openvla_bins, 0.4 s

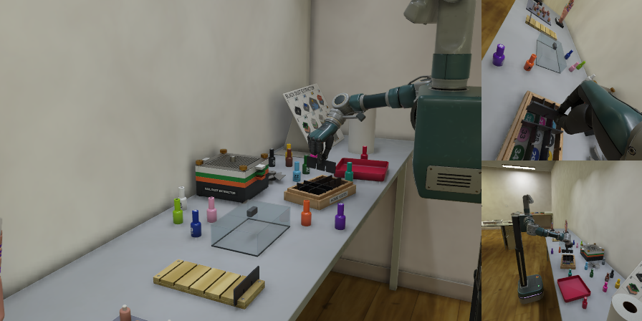R 282 2 1689, -7 98 20, -82 6 -57, 0, tips 15 38 124, 17 50 125, 6 45 63, -11 42 56, -22 42 51. Base. Camera 1488, -2 -96 -27

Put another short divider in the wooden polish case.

141 147 161 128 120 126 0 128 128 128 128 128 128 128 128 128 128 128 128 128 128 128 128 128 128
